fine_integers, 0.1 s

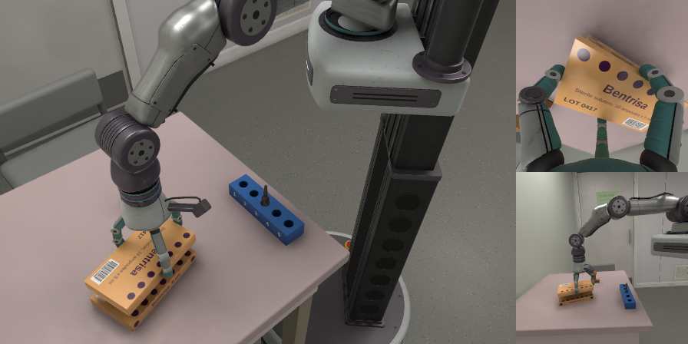R 388 362 950, 0 0 -100, 47 88 0, 100, tips 0 -56 124, 50 29 123, -49 29 123. Camera 184 796 1563, 5 -71 -70, -100 -8 0
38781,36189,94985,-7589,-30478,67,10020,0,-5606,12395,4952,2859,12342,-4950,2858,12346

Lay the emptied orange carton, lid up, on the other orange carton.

38885,36223,94704,-7599,-30486,70,8546,0,-5407,12439,4252,2559,12442,-4250,2658,12446
